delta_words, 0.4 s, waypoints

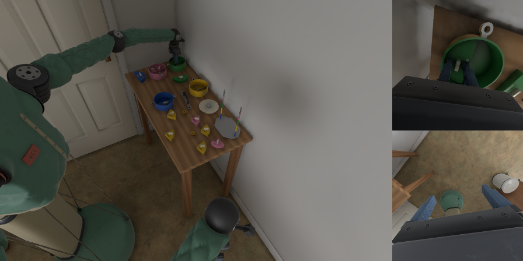R 76 803 206, 0 100 0, 6 0 -100, 110. L -140 1088 1582, 1 100 0, 52 0 -86, 26. Base. Camera 1129, 1 78 63, 100 -2 0

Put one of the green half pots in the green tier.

R right 0 L right 1 up 14 near 1 B500500500
